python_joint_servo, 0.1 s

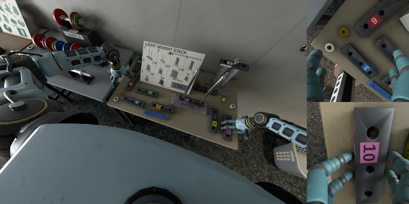R joints 69 60 -117 73 99 -44 -82, 430 -420 16, 0 7 -100, -3 100 7, 58, tips 19 -17 131, 19 57 131, -19 57 131, -19 -17 131. L joints 60 71 -79 100 -103 75 -14, 443 360 161, 0 0 -100, 71 -71 0, 112, tips 19 66 131, 19 -66 131, -19 -66 131, -19 66 131. Torso joints 772. Base. Camera 112 21 712, 42 15 -90, 34 -94 0
right.servo_j([1.210, 1.048, -2.034, 1.273, 1.721, -0.765, -1.428])
right.gripper.move(0.058)
right.move_thumb(0.019, -0.017, 0.131)
right.move_index(0.019, 0.057, 0.131)
right.move_middle(-0.019, 0.057, 0.131)
right.move_ring(-0.019, -0.017, 0.131)
left.servo_j([1.054, 1.234, -1.383, 1.754, -1.796, 1.301, -0.250])
left.gripper.move(0.112)
left.move_thumb(0.019, 0.066, 0.131)
left.move_index(0.019, -0.066, 0.131)
left.move_middle(-0.019, -0.066, 0.131)
left.move_ring(-0.019, 0.066, 0.131)
torso.move(0.772)
base.move(0.000, 0.000, 0.000)

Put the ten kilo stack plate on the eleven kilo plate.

right.gripper.move(0.050)
right.move_thumb(0.019, -0.013, 0.131)
right.move_index(0.019, 0.053, 0.131)
right.move_middle(-0.019, 0.052, 0.131)
right.move_ring(-0.019, -0.012, 0.131)
